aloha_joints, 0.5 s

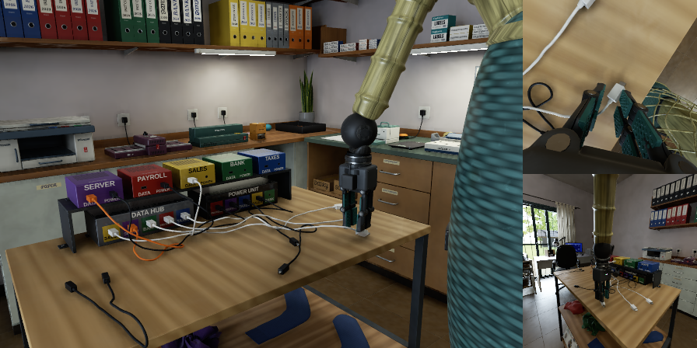R joints 157 26 -10 139 -61 -23 139, 461 -365 48, -1 -1 -100, -98 20 1, 27. Torso joints 608. Base. Camera 132 565 398, 54 -81 -23, -84 -55 -2
[2.735, 0.460, -0.183, 2.430, -1.059, -0.398, 2.425, 0.24, 0.608, 0.000, 0.000, 0.000]

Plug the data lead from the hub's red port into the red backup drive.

[2.789, 0.534, -0.288, 2.239, -0.884, -0.583, 2.478, 0.52, 0.608, 0.000, 0.000, 0.000]
